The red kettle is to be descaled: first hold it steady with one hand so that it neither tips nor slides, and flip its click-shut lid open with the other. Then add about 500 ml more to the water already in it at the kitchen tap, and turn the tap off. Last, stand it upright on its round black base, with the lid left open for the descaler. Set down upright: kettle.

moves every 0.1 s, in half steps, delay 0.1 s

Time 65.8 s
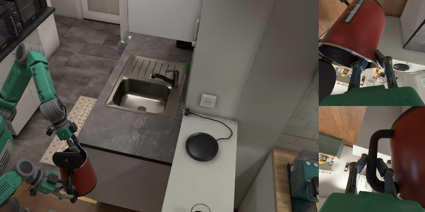C546 R430780387572570500499501600024e361720310 L429769433541587472499531595012e364709520

B544497510
R499500490 B551496512
B557497513
B562498514
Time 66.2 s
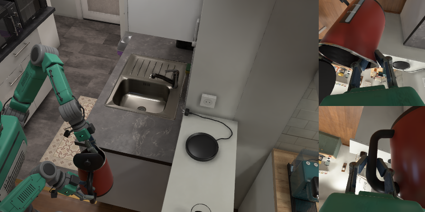C546 R452780387571570503495500600024e382721308 L450770432542587474496531595012e379709518

B566498515
B568498516
B570498516
B569497516
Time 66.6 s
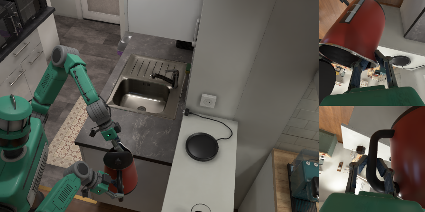C546 R483780391571570506491500600024e415721309 L478770436543587476492531595012e403709519

B568497516
B565497515
B562497514
B556497514
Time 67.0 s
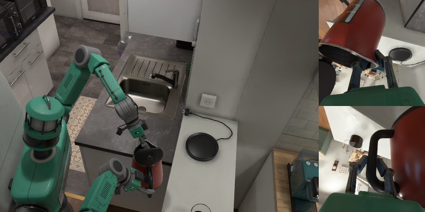C546 R513780397570571510486500599024e450721312 L507770442544587478487531594012e427709520

B549498512
B543498510
B535498508
B526499506
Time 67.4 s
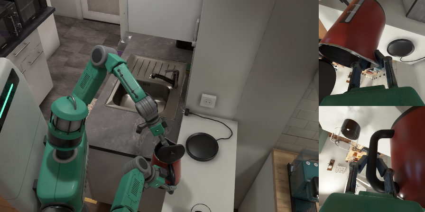C546 R535780402570571512483500599024e476720315 L527770447545587479484531594012e446709523

B517499504
B508499502
hold
hold
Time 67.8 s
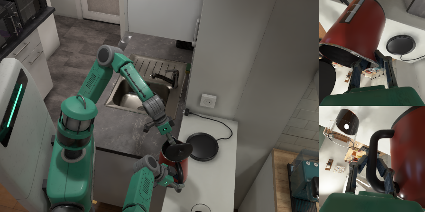C546 R541781404570571513482500598024e485720316 L533770448545587479483531594012e453709523

R501496508500500498500 L499488508500500500500 B500500500
R514498519 L512490521
R533496539 L535488540
R540492556 L547484557498498496500
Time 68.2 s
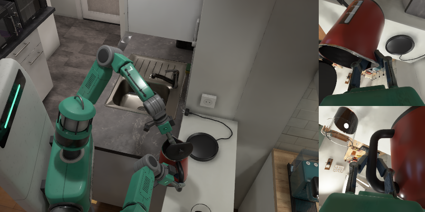C546 R543781406570570513481501598024e487721318 L534770450544588480484529594011e454710524

R548492569502502498500 L554482570496498496500
R551492575500502498500 L557484574496498496500e528538537
R553492575500502500500 L561484576496498496500e530540535
R555492574500502500500 L563484575
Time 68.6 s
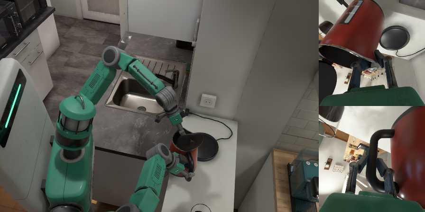C546 R555781420570570512483500599024e493721332 L547770465543588480486529595011e458716531

R557492576 L563484575496498496500
R557492576502500498500 L563484575
R555492574502500498500 L562484571496498496500
R554492570500500498500 L560484568
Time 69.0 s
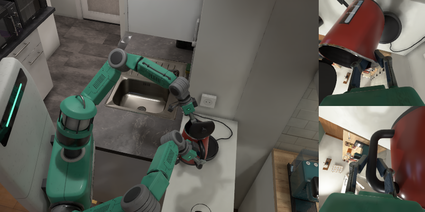C546 R569781437570570510485500599024e499726350 L562770482543588479487529595011e464723536

R547496563500500498500 L555488560e537542506
R540500556 L548492553496498496500e537542504
R531506545 L537498542
R522508534 L525500529
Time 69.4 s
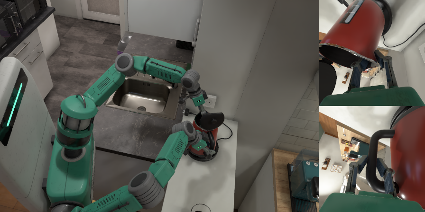C546 R581782451570570509487501599024e503734368 L575771496542588478489529595011e470731537

R508506517 L512498515
R499502506 L500494504
L496488496
hold
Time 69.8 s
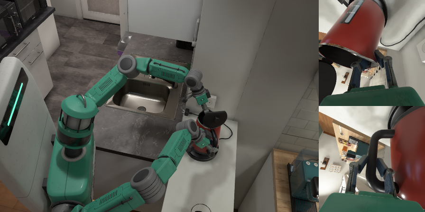C546 R585785455571570509486501599024e504739375 L579774500543588479488529595011e473733537

R492492497
L493486495
hold
R490494497 L493488495
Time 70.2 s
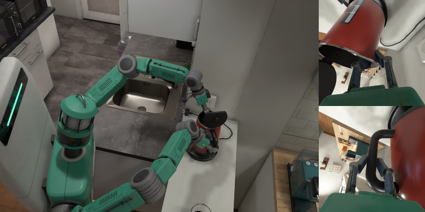C546 R585785455571570509486501599024e504740375 L579774500543588479488529595011e473734537

R490496497502500500500 L493490493
R491502495 L493494493
R491506495 L493498493
R493510495 L493506493
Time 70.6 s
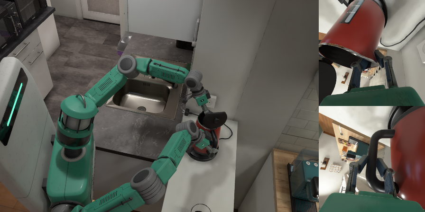C546 R585786455571570509486500599024e504740375 L579775500543588479488529595012e473734537

R493514495 L493512493
R491514495 L493514495
R492508497 L491510495
R490500497 L491502495
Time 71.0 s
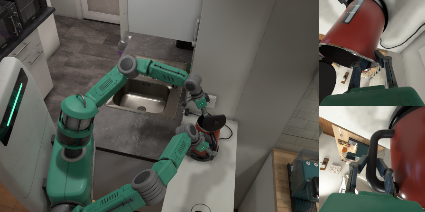C546 R585791454571570509486501599024e505741374 L579780500543587478488530595012e473735538

R490496497 L491500495
R494496499 L496500496
hold
hold
